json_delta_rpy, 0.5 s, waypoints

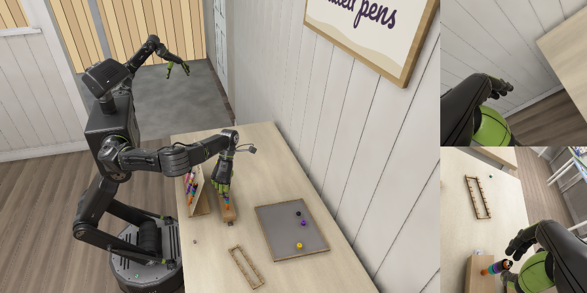R 455 -330 155, -1 1 -100, -48 -88 0, 22, tips 15 28 124, 24 65 125, 7 65 125, -10 40 66, -22 39 60. L 339 432 347, 0 0 -100, -99 -10 0, 96, tips 15 12 123, 21 -106 124, 4 -106 125, -13 -107 122, -28 -104 102. Base. Camera 311 -1145 1035, 12 78 -62, 98 -19 -5

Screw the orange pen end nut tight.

{"right": {"position": {"x": -1.3, "y": -0.6, "z": 0.8}, "rotation": {"roll": 0.3, "pitch": -0.3, "yaw": 58.6}, "thumb": {"thumb_x": -0.2, "thumb_y": 0.1, "thumb_z": -0.8}, "index": {"index_x": 0.0, "index_y": -0.1, "index_z": 0.0}, "middle": {"middle_x": 0.0, "middle_y": -0.5, "middle_z": 0.3}, "little": {"little_x": 0.2, "little_y": -0.1, "little_z": 0.0}}, "left": {"position": {"x": 0.1, "y": 0.0, "z": 0.3}, "rotation": {"roll": 0.0, "pitch": -0.1, "yaw": 0.0}, "thumb": {"thumb_x": 0.0, "thumb_y": -0.1, "thumb_z": 0.0}}, "base": {"forward": 0.0, "left": -0.1, "turn_left": 0.0}}
